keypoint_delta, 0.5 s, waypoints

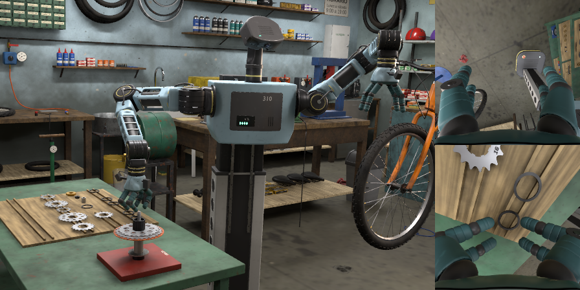R -263 553 1720, 0 100 0, 48 0 88, 34, tips 19 -25 109, 19 25 109, -19 25 109, -19 -25 109. L 559 151 1705, 0 100 0, -98 0 -19, 112, tips 19 66 131, 19 -66 131, -19 -66 131, -19 66 131. Base. Camera 595, 1 17 98, 100 -4 0

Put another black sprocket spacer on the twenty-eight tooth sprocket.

R502531501501500506497500497t500500500i500500500m500500501r500500501 L500500500 B500500500
